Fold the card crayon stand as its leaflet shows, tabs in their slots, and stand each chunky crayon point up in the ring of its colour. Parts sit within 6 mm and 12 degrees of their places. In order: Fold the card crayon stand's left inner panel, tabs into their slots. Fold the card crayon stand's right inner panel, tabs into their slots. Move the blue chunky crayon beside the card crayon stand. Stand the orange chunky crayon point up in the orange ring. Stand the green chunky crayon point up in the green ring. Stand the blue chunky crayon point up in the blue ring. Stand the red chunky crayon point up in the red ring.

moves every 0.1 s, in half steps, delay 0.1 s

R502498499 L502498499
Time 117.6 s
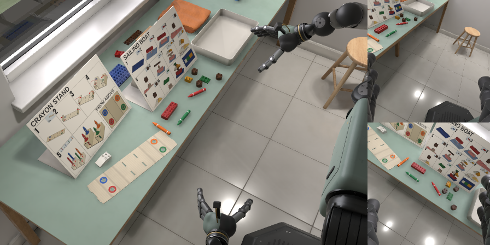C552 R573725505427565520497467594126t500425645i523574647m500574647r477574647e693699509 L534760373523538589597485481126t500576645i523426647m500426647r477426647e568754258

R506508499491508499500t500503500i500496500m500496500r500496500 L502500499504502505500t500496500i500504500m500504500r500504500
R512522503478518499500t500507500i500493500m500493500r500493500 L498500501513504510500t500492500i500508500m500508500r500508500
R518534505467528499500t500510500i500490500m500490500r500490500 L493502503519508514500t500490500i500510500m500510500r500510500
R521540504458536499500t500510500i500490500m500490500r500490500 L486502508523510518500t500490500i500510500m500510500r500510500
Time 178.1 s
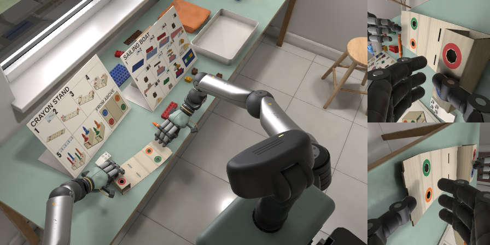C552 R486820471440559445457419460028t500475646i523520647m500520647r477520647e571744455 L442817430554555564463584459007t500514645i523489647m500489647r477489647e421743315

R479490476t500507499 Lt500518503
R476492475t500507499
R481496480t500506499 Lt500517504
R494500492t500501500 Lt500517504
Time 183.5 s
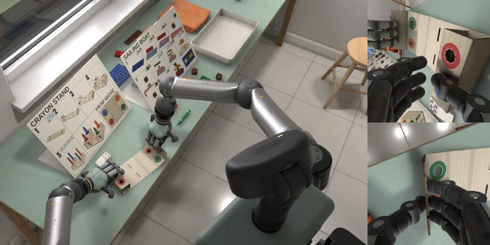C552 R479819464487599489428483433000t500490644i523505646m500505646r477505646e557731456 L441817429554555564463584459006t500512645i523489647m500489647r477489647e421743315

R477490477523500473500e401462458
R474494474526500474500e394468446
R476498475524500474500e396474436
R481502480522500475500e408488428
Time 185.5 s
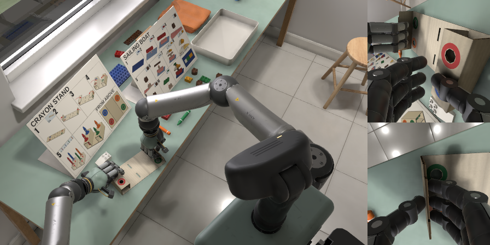C552 R477825462504600504427506432002t500487644i523508647m500507646r477507646e539718449 L441817429554555564463584459006t500512645i523489647m500489647r477489647e421744315

R508500509461500541500t500484499i500513500m500513500r500513500
R507498506464500537500t500482499i500513500m500513500r500513500
R503496503468500536500t500481499i500513500m500513500r500513500
R500496500469500533500t500487500i500512500m500513500r500513500
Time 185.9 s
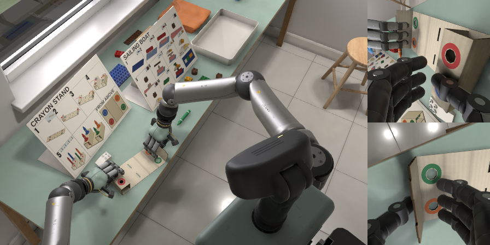C552 R478825463476594478431467436031t500472644i523521646m500521646r477520646e560723458 L441817430554555564463584459006t500512645i523489647m500489647r477489647e421744315

R500498500471500530500i500512500m500512500r500512500
R497498497476500526500t500493501i500512500m500512500r500512500
R493496494481500521500t500492501i500512500m500512500r500512500 Lt500518504
R491492489485500515500t500489501i500512500m500512500r500512500
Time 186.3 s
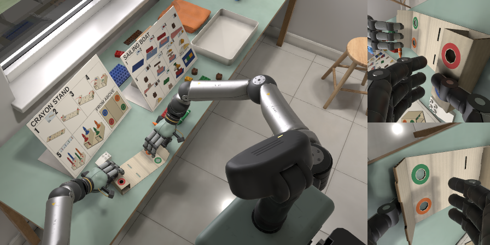C552 R478824463456580460441441445058t500459644i523535647m500535646r477535646e570730459 L441817430554555564463584459006t500512645i523489647m500489647r477489647e421744315

R487492486490500511500t500485500i500512500m500512500r500512500
R484490483492500508500t500485500i500509500
R483490481493500505500t500487499
R480494478492500508500t500490499
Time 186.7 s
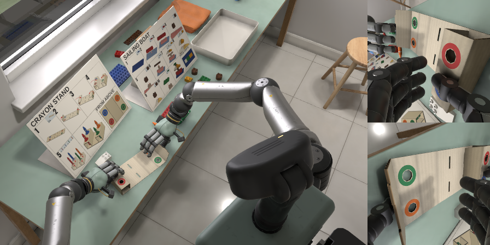C552 R475821461449573454447431450084t500447645i523549647m500549647r477549646e572733459 L441817430554555564463584459006t500513645i523489647m500489647r477489647e421744315

R478496475492500508500
R476496474492498508500t500499500
R475498472491498508500t500504501
R471496469489498509500t500509502
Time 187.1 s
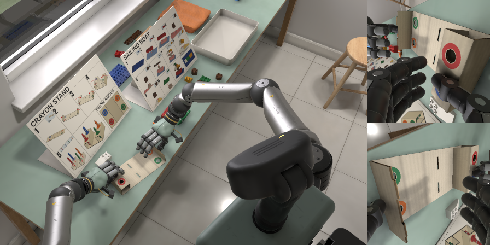C552 R472818458446569452449428453099t500433643i523551647m500550647r477550646e572734459 L441817430554555564463584459006t500513645i523489647m500489647r477489647e421743315

R470496465490498511500t500514503
R469492463488498514500t500519504
R470490465487498514500t500524505
R468488466487498514500t500528505 L512520497500500496500
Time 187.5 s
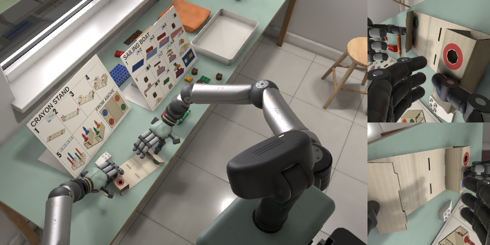C552 R469817455444566450452425456106t500427641i523551647m500550647r477550646e572735458 L441817429553555564463583459007t500513645i523489647m500489647r477489647e421743315

R471488467488498512500t500531505
R471490467490496511500t500534505 L512520497t500515504
R471492467t500534504 Lt500513503
R474494470492498508500t500532502 L512520497t500510502
